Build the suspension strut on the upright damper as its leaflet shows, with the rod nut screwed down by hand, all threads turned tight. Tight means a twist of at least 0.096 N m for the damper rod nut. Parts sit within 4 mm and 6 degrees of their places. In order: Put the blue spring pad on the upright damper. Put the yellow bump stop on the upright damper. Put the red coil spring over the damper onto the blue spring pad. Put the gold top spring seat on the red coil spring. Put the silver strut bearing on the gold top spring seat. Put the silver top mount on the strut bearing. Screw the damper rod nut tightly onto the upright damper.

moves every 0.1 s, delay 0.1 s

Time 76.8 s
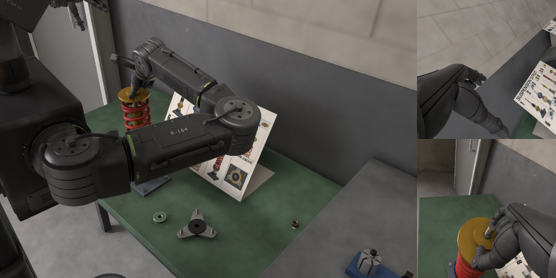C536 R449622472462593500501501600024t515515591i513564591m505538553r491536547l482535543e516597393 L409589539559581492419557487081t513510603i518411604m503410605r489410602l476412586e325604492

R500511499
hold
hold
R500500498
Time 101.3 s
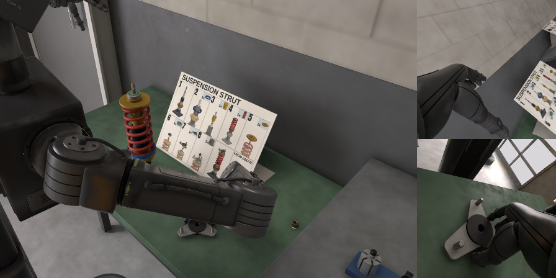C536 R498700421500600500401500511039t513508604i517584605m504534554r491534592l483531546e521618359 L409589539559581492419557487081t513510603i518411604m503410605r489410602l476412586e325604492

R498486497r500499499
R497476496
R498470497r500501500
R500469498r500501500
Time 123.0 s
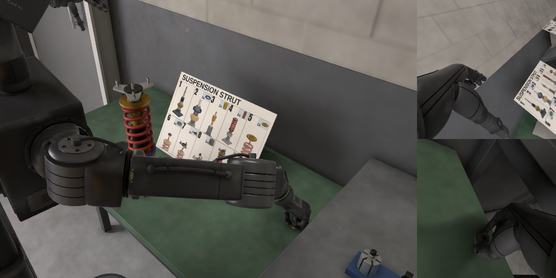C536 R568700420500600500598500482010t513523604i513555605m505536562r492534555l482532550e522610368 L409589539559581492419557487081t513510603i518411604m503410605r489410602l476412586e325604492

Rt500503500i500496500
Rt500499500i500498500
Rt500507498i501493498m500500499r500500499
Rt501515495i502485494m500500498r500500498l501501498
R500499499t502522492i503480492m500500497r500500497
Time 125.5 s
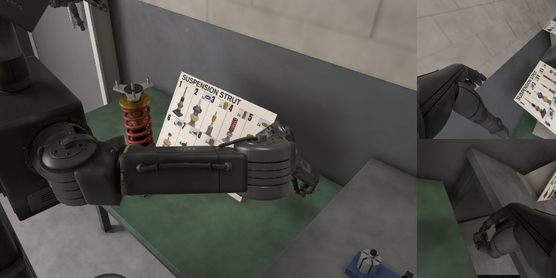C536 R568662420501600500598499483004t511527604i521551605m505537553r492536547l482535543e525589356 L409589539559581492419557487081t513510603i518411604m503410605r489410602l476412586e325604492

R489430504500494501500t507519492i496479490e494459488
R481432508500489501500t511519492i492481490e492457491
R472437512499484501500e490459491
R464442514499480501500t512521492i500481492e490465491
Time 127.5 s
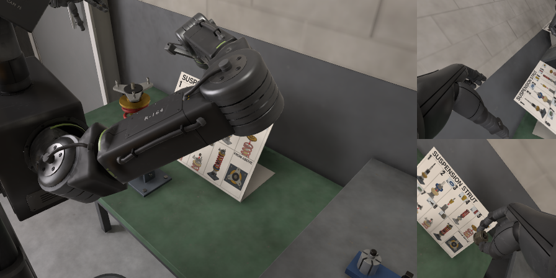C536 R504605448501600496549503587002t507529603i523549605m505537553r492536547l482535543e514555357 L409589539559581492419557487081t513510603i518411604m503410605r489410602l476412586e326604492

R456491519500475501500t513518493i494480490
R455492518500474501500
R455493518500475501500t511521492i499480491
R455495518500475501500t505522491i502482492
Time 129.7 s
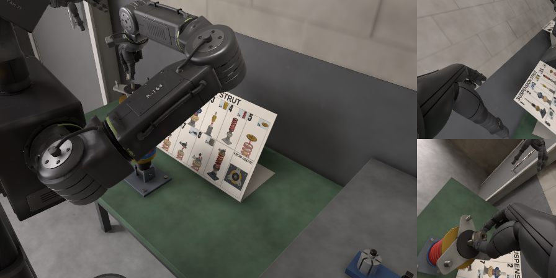C536 R450605473505600497448505585006t518526604i517552605m505537553r492536547l482535543e507561395 L409589539559581492419557487081t513510603i518411604m503410605r489410602l476412586e326604492

R500499497506500497500
R500499497507500497500
R500499497507500497500
R500499498506500498500t499520492
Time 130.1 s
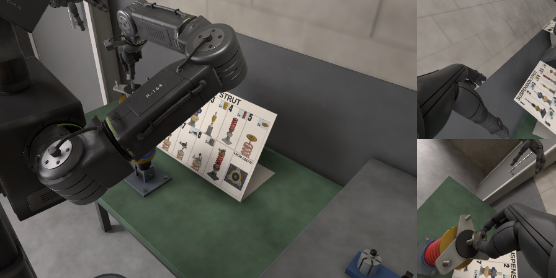C536 R450605472508600504448501585006t518526604i517552605m505537553r492536547l482535543e507560393 L409589539559581492419557487081t513510603i518411604m503410605r489410602l476412586e326604492

R500499498506500498500
R500499498505500498500
R500499497504500498500
hold
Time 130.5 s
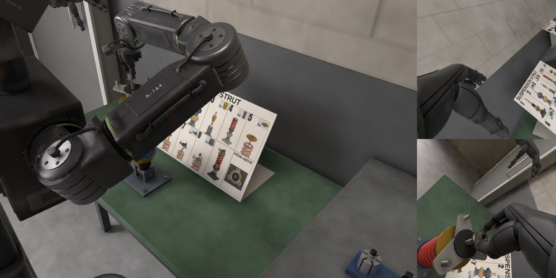C536 R450605472511599510448497585006t515526604i517552605m505537553r492536547l482535543e507559392 L409589539559581492419557487081t513510603i518411604m503410605r489410602l476412586e326604492

Rt503520492
hold
hold
R500501499502500499500
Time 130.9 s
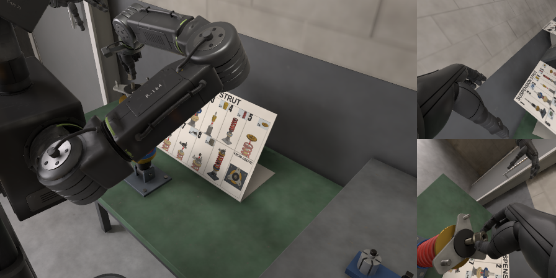C536 R450605472512599511448496585006t515526604i517552605m505537553r492536547l482535543e507558392 L409589539559581492419557487081t513510603i518411604m503410605r489410602l476412586e326604492

R499503498504500499500e499496498
R499505497506500498500
R499505497506500498500t504521492i500480491
R499507497
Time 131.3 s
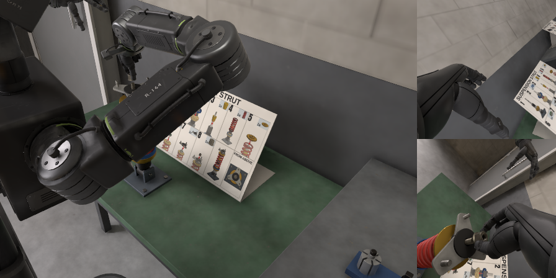C536 R450606472513598516448493585006t515526604i517552605m505537553r492536547l482535543e507557390 L409589539559581492419557487081t513510603i518411604m503410605r489410602l476412586e325604492

R499508498
R500509499i503482492
R500509499t499520492
R500508498
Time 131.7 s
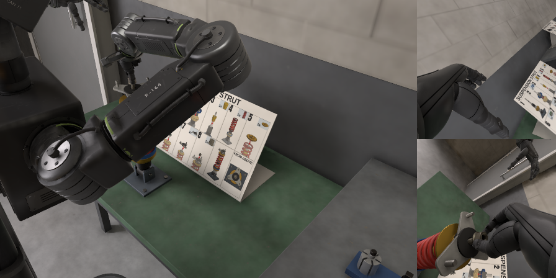C536 R450609472514597518447492585006t519526604i513551605m505537553r492536547l482535543e508558391 L409589539559581492419557487081t513510603i518411604m503410605r489410602l476412586e326604492

R500509499
hold
Rt498520492i504481492
R499501499
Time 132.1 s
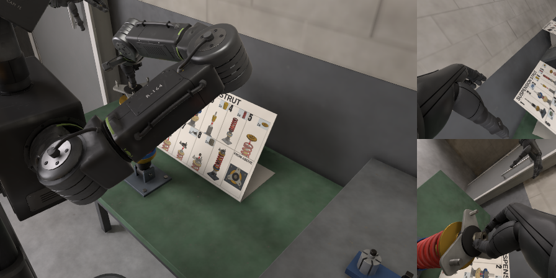C536 R450611472514597518448492585005t518527604i513552605m505537553r492536547l482535543e508559391 L409589539559581492419557487081t513510603i518411604m503410605r489410602l476412586e326604492

Rt497519493
Ri498479490
Rt500520493i495483492
R502501501500507500500t503516495i496486494
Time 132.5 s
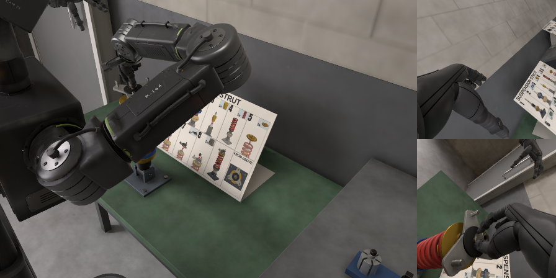C536 R449611471514597518447492585004t514527604i517549604m505537553r492536547l482535543e508559392 L409588539559581492419558488081t513510603i518411604m503410605r489410602l476412586e325604492

R504500502500519500500t502514496i501488496
R504500502501529500500t499512496i502489496
R503500502501535500500t497511497i501489496
R502500501501531499500t495509497i501489496e477481513
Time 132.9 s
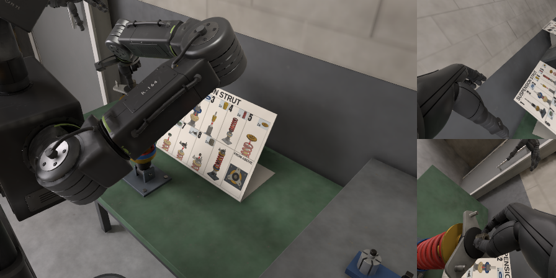C536 R449611472517597514466492594003t519528603i514551605m505537553r492536547l482535543e503554394 L409588539559581492419557487081t513510603i518411604m503410605r489410602l476412586e326604492

R503500501501520499500
R503500500t495509497i501490496
hold
Rt495509498
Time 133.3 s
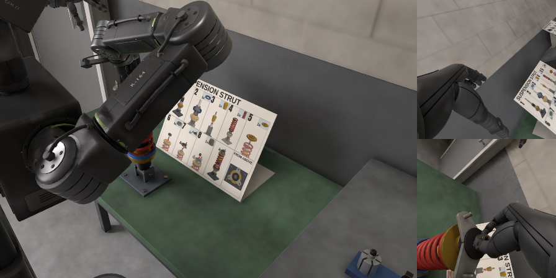C536 R449611472520597511488492599004t518527604i513550604m505537553r492536547l482535543e499551396 L409588539559581492419558487081t513510603i518411604m503410605r489410602l476412586e326604492

hold
R504500499500501501500t496507498i501493498
R505500499497500506500t498502499i500498499
R505499500494500511500t500500499i500501500
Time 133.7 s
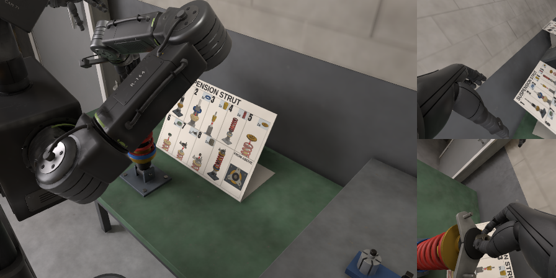C536 R449611472519598510488492599005t518527604i514551605m505537553r492536547l482535543e500552396 L409588539559581492419558487081t513510603i518411604m503410605r489410602l476412586e326604492

R505498503492499515500t500499500i500501500
R503497507492500516500t500498500i500501500
R495498508494500512500t499498500i500502500
R488498509497500507500t498499500
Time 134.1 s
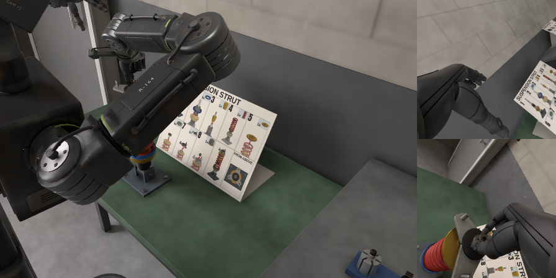C536 R449611474502600501489499599011t520521604i514553605m505537553r492536547l482535543e503557396 L410588539558581492419557487081t513510603i518411604m503410605r489410602l476412586e326604492

R487499512t497501499e490500514
R492499515t497503499
R502500515
R511499512t498500500i500502500m500499504r500500503l500499503
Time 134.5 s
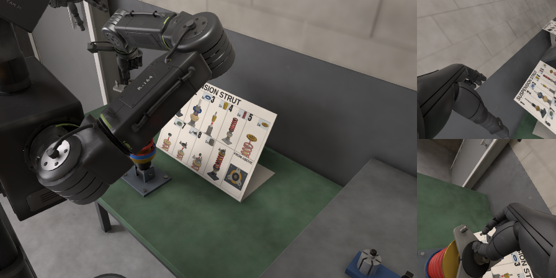C536 R446611479500600500488500599010t517523603i513554605m505537553r492536547l482535543e501557400 L409589539559581492419557487081t513510603i518411604m503410605r489410602l476412586e326604492

R517500504t497498501i499503500m500500505r500499503
R519500497m500500505l500499502
R515500488t496496501m500500502r500500502l501498502
R509500482t495493501m500500502r500500502l501499502
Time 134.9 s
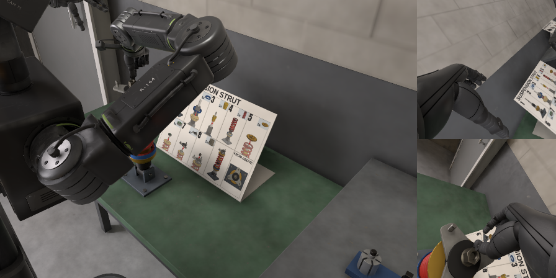C536 R451611480500600500489500599007t516527603i513557605m505537558r492535550l482534545e503559398 L409589539559581491419557487081t513510603i518411604m503410605r489410602l476412586e326604492

R499500480t496491502
R489500482t499489502m500500502r500500502
R481500490t502490502l500500501
R479500499t505493501r500499501
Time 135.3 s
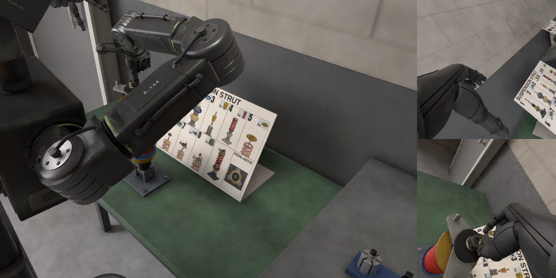C536 R450611474500600500489500599017t507517604i513558605m505536560r492535552l482533547e504558396 L410588539558581492419557488081t513510603i518411604m503410605r489410602l476412586e326604492

R483500508t507498501e487496515
R490500514t507503500
R502499516t505507500
R511500513t502507499
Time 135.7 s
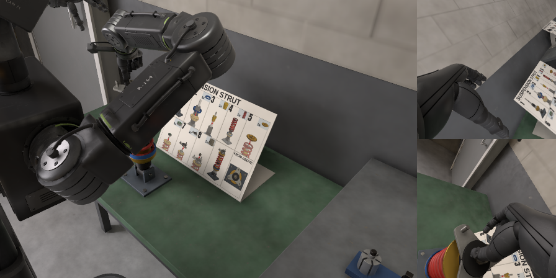C536 R446611479500600500488500599020t516515605i513558605m505536560r492534553l482533548e501557400 L409589539559581492419558487081t513510603i518411604m503410605r489410602l476412586e325604492

R517500505t500507499
R519500496t497504499
R516500487t494502500
R510500482t493497500
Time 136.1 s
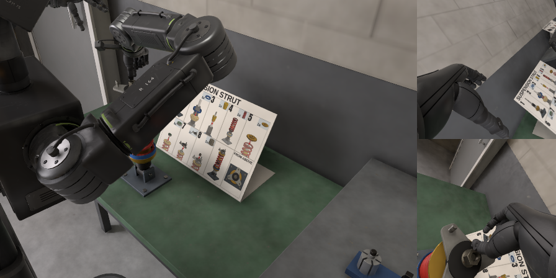C536 R451611480500600500489500599006t519528603i513558605m505536560r492534553l482533548e503559398 L409589539559581491419557487081t513510603i518411604m503410605r489410602l476412586e325604492

R499501480t493493501
R489501482t495489502
R482500489t499486503
R479500497t503486503
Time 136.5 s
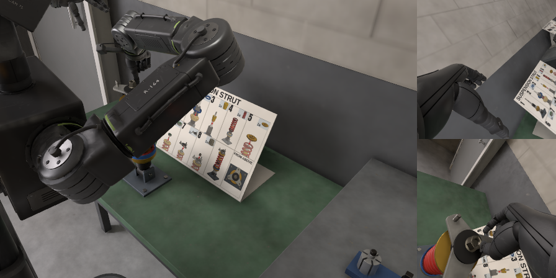C536 R451611475500600500489500599010t504524603i513558605m505536560r492534553l482533548e504558396 L410589539558581492419557487081t513510603i518411604m503410605r489410602l476412586e325604492

R481500506t509490502e487496514
R487500513t513498501
R499500516t512505501
R511500514t507509500
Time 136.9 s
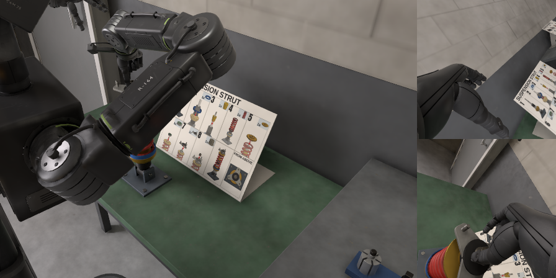C536 R446611478500600500488500599022t515512605i513558605m505536560r492534553l482533548e501557400 L409588539559581492419558487081t513510603i518411604m503410605r489410602l476412586e325604492

R518500506t502508500
R520499497t498508499
R516500488t495505499
R510500482t494500500
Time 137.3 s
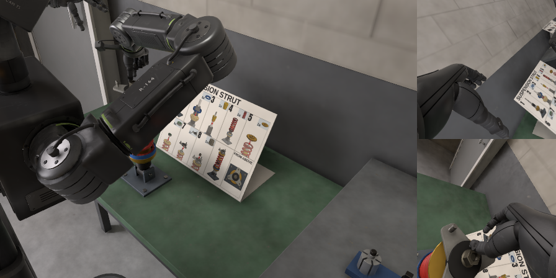C536 R451611480500600500489500599007t521527603i513558605m505536560r492534553l482533548e503559399 L409589539559581492419557487081t513510603i518411604m503410605r489410602l476412586e325604492

R499501480t492495501
R490501481t492490502
R482501488t495484503
R479501495t499479505
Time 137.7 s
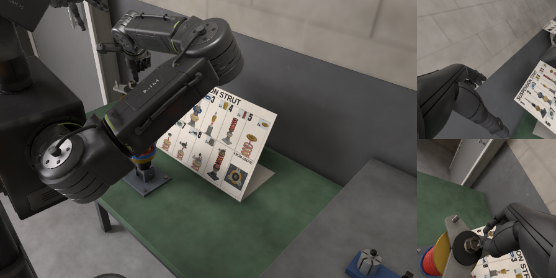C536 R451611476500600500489500599000t507537599i513558605m505536560r492534553l482533548e504558396 L410589540558581491419557487081t513510603i518411604m503410605r489410602l476412586e325604492

R481501503t503476506e487496514
R486501508t507475506
R496502510t513475505
R505502509t518477504
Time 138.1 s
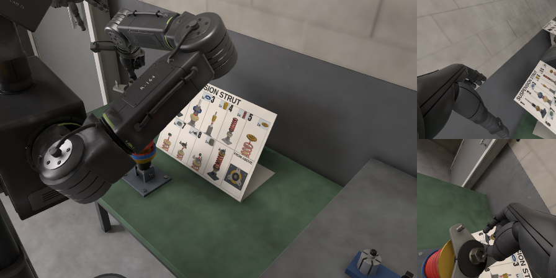C536 R447611479500600500488500599009t500526602i513558605m505536560r492534553l482533548e501557400 L409589539559581492419557487081t513510603i518411604m503410605r489410602l476412586e325604492

R514503503t520479503
R517503495t521482502
R514503486t517484501
R508503479
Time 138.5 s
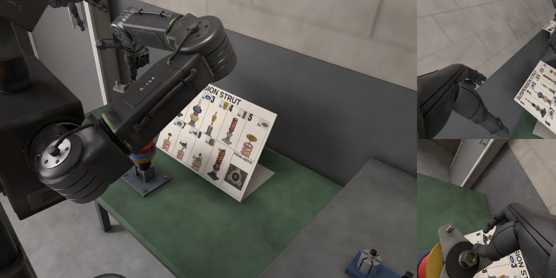C536 R451611481500600500488500599011t520524604i513558605m505536560r492534553l482533548e503559399 L409589540559581491419557487081t513510603i518411604m503410605r489410602l476412586e325604492

R498503476t506481501
R489503478t505475501
R482503484t503468503
R479503491t502462503
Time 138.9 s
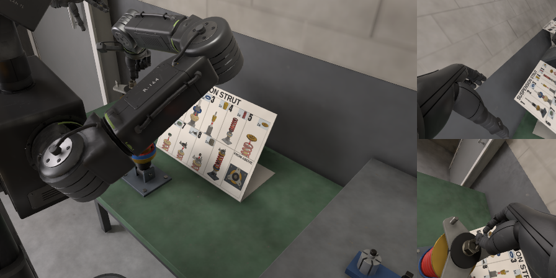C536 R450611476499600500489500599000t524536600i513558605m505536560r492534553l482533548e504557396 L409589540558581491419557487081t513510603i518411604m503410605r489410602l476412586e325604492

R484504501t499459503
R493501512t491494500m500500501r500500501l500500501
R503501517t491514500m500500502r500500502e493502511
R510500515t492520501i500500501
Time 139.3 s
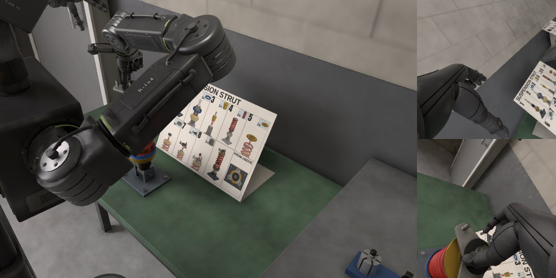C536 R446612478500600500489500599029t519505605i513558605m505536561r492534554l482533548e501558400 L409589539558581492419557488081t513510603i518411604m503410605r489410602l476412586e326604492

R516499505t495515500l500500501
R520499496t493513499r500500501
R520500486t492509499
R516501479t489502500
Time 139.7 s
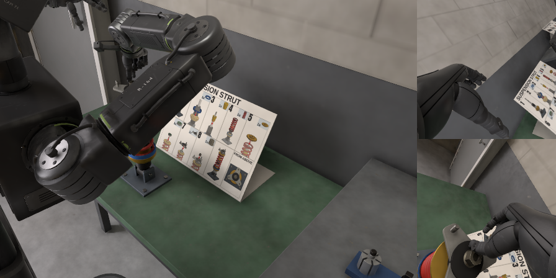C536 R451611479500600500489500599006t521529603i513558606m505536562r492534555l482533549e503559398 L408589539559580492419558487081t513510603i518411604m503410605r489410602l476412586e325604492

R503502475t487495501
R490501476t490489502
R485499483t494490501
R490499492t501495501
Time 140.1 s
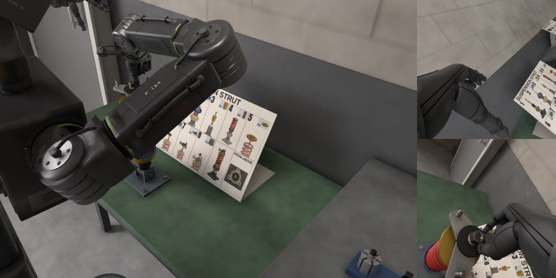C536 R451612472500600501489499599012t507523604i513558606m505536562r492534555l482533549e505558394 L409588539559581492419557488081t513510603i518411604m503410605r489410602l476412586e326604492

Rt505498501m500500501
Rl501500501
hold
hold
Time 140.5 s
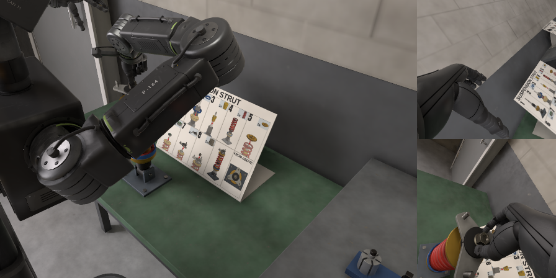C536 R450612472500600500488500599014t512520605i513558606m505536562r492534555l482533550e505558395 L409589539559581491419557487081t513510603i518411604m503410605r489410602l476412586e326604492

hold
R500499500
R500499503
R499499505
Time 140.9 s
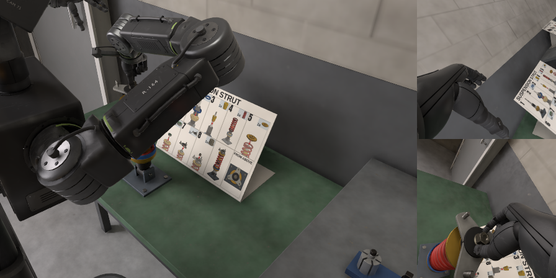C536 R450612472500600500488500599014t512520605i513558606m505536562r492534555l482533550e505558395 L409589539559581492419557487081t513510603i518411604m503410605r489410602l476412586e326604492

R493499507
R488499508e489496512
R487499512
R491499515t503506499
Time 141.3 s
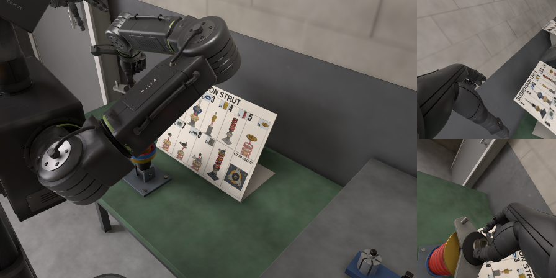C536 R447612475500600500488500599021t511513605i513558606m505536562r492534555l482533550e502557398 L409588539558581492419557488081t513510603i518411604m503410605r489410602l476412586e326604492

R501500517t503509499
R511500514t501511498
R519500506t498510498
R521500497t496506498
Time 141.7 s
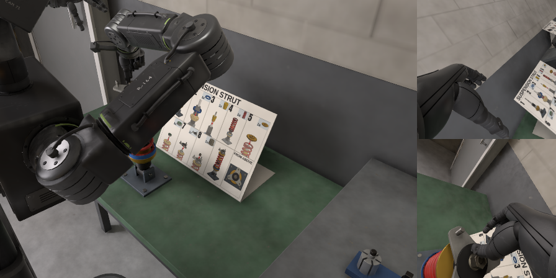C536 R448612481500600500488500599010t517524604i513558606m505536562r492534555l482533550e502559400 L409589540559581491419557487081t513510603i518411604m503410605r489410602l476412586e326604492

R517500487t494501499
R508500482t497498501
R497499481t498495502
R488499485t500495502
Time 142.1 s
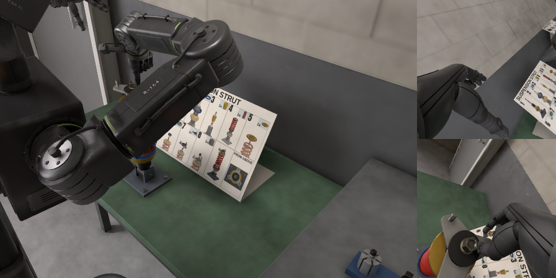C536 R453612476500600500489500599009t510526603i513558606m505536562r492534555l482533550e505559396 L409588539559581492419557487081t513510603i518411604m503410605r489410602l476412586e326604492

R482500492t502494501
R480500500t505494501
R483500508t509497501e487496515
R489499514t511503500
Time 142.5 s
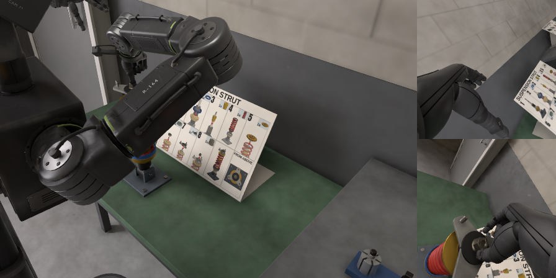C536 R447612475500600500488500599022t508512605i513558606m505536562r492534555l482533550e503558398 L410588539558581492419557488081t513510603i518411604m503410605r489410602l476412586e326604492

R500499517t509508500
R510500515t504511499
R518500507t500509499
R520500497t497506499
